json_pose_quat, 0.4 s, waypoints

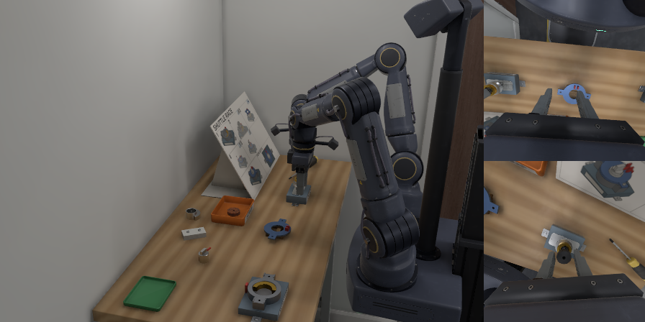R 406 -245 959, -1 0 -100, 53 -85 -1, 36. L 345 -35 999, 0 0 -100, -8 100 0, 48. Base. Camera -4 1431 1737, 32 -86 -40, -94 -34 0
{"right": {"position": [0.406, -0.245, 0.959], "rotation": [0.002, -0.961, -0.276, 0.003], "gripper": 0.036}, "left": {"position": [0.345, -0.035, 0.999], "rotation": [0.001, 0.039, -0.999, 0.001], "gripper": 0.048}, "base": [0.000, 0.000, 0.000]}

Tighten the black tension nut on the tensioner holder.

{"right": {"rotation": [0.001, -0.854, -0.521, 0.000]}, "left": {"rotation": [0.001, 0.039, -0.999, 0.000]}}
